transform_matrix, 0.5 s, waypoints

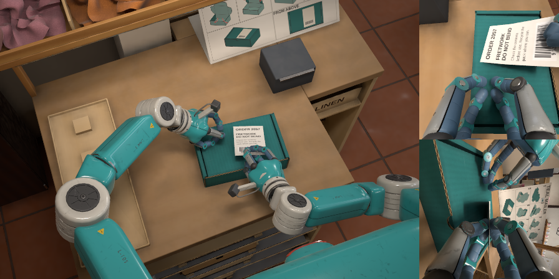R 445 -8 108, 91 4 -41, 28 -79 55, 0, tips 0 -6 124, 7 0 123, 0 7 123, -7 0 122. L 536 48 81, -5 -64 -77, -76 -48 45, 12, tips 0 13 123, 14 0 123, 0 -12 122, -12 0 122. Base. Camera -1 225 1168, 43 -13 -89, -33 -94 -2
right matrix: 0.296 0.284 0.912 0.445 0.618 -0.785 0.045 -0.008 0.729 0.550 -0.408 0.108; gripper: 0.000; thumb: 0.000 -0.006 0.124; index: 0.007 0.000 0.123; middle: 0.000 0.007 0.123; ring: -0.007 0.000 0.122
left matrix: 0.652 -0.756 -0.053 0.536 -0.605 -0.478 -0.637 0.048 0.457 0.447 -0.769 0.081; gripper: 0.012; thumb: 0.000 0.013 0.123; index: 0.014 0.000 0.123; middle: 0.000 -0.012 0.122; ring: -0.012 0.000 0.122
base: 0.000 0.000 0.000

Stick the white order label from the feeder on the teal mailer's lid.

right matrix: 0.296 0.285 0.912 0.453 0.618 -0.785 0.044 -0.010 0.728 0.550 -0.408 0.120; thumb: 0.000 0.005 0.118; index: -0.006 0.000 0.116; middle: -0.001 -0.007 0.115; ring: 0.004 0.000 0.116
left matrix: 0.654 -0.754 -0.056 0.535 -0.606 -0.478 -0.636 0.048 0.453 0.450 -0.770 0.077; gripper: 0.019; thumb: 0.000 0.014 0.123; middle: 0.000 -0.019 0.125; ring: -0.017 0.000 0.124
